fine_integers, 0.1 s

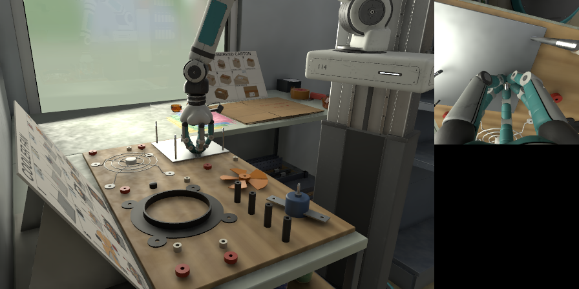R 373 -357 855, 0 0 -100, 85 53 0, 11, tips 0 -13 146, 13 -5 146, 9 11 147, -8 10 146, -12 -5 147. Base. Camera 1072 445 1243, -66 -67 -33, -71 70 1
37251,-35677,85481,15260,27455,18,1085,0,-1343,14603,1325,-469,14642,859,1064,14659,-796,1049,14646,-1244,-475,14667,0,0,0

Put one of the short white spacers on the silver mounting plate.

37284,-35611,85375,15255,27457,24,1192,0,-1404,14592,1269,-567,14623,830,1143,14648,-780,1146,14650,-1348,-453,14679,-4,2,0
